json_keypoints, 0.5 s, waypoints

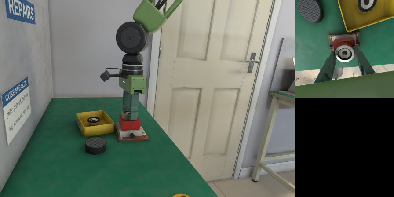R 892 91 64, 0 0 -100, 63 -78 0, 50. Camera 712 664 302, 20 -94 -28, -97 -23 8
{"arm": {"points": [891.5, 90.8, 184.1, 869.7, 118.0, 64.1, 913.4, 63.9, 64.1]}}

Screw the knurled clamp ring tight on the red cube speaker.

{"arm": {"points": [891.5, 89.9, 184.0, 895.2, 120.0, 64.0, 888.0, 59.9, 64.0]}}
